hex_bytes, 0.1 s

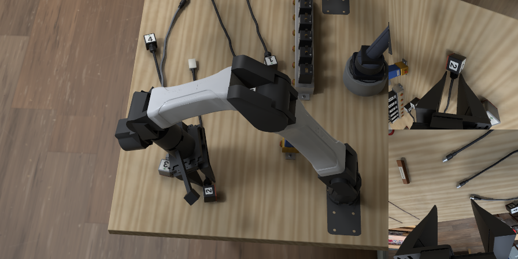R -27 1162 1224, 1 100 0, -7 0 -100, 75. L -31 1260 629, 44 89 6, -89 45 -9, 28. Camera 1281, -4 86 52, 100 5 0

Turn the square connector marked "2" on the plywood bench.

8008008008008008000007FE8098017F87FE801A14
